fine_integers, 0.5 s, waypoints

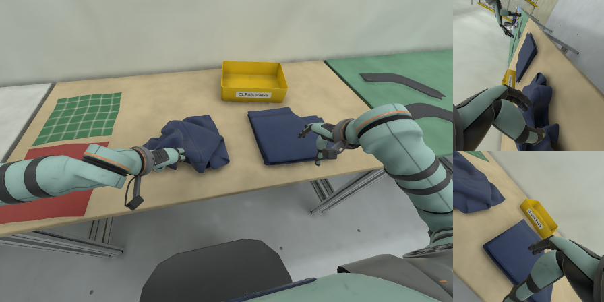R 361 -317 139, 0 0 -100, 100 0 0, 81, tips 13 -10 103, 18 89 104, 3 90 105. L 407 82 101, 38 11 -92, -39 92 -5, 44, tips 12 -11 104, 18 -68 105, 3 -67 105. Base. Head -12 49. Camera 121 -16 533, 57 -13 -81, -20 -98 2
36125,-31689,13938,-22201,-22199,16,8060,1260,-1032,10331,1784,8896,10429,338,8961,10529,40726,8242,10073,-5536,26830,433,4400,1216,-1103,10448,1761,-6777,10493,309,-6749,10486,0,0,0,-2011,8482

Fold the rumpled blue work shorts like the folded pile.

36126,-31777,13904,-22204,-22206,1,8060,1258,-1031,10331,1785,8896,10429,337,8961,10529,39756,7117,7828,-4687,26654,1029,4465,1207,-1053,10447,1842,-6758,10493,306,-6755,10482,-5,-76,-3,-2014,8482
